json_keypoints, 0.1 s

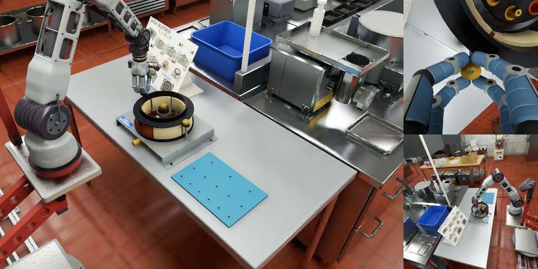R 739 143 147, 0 0 -100, -82 -57 0, 1, tips 18 -9 146, 18 8 146, -18 9 146, -18 -8 145. Base. Camera 31 -988 1012, 52 55 -65, 74 -67 3
{"arm": {"points": [738.4, 142.4, 266.7, 747.4, 148.6, 146.8, 729.9, 136.4, 146.7], "thumb": [18.1, -8.9, 146.1], "index": [18.4, 8.4, 146.1], "middle": [-18.4, 9.1, 146.0], "ring": [-18.4, -7.8, 145.4]}, "base": [0.0, 0.0, 0.000]}

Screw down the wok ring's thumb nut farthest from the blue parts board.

{"arm": {"points": [738.5, 142.5, 266.8, 748.0, 147.6, 146.8, 729.4, 137.5, 146.8], "thumb": [17.8, -8.2, 145.7], "index": [18.4, 8.7, 146.3], "middle": [-18.4, 8.6, 145.5], "ring": [-18.4, -8.6, 145.6]}, "base": [0.0, 0.1, 0.000]}
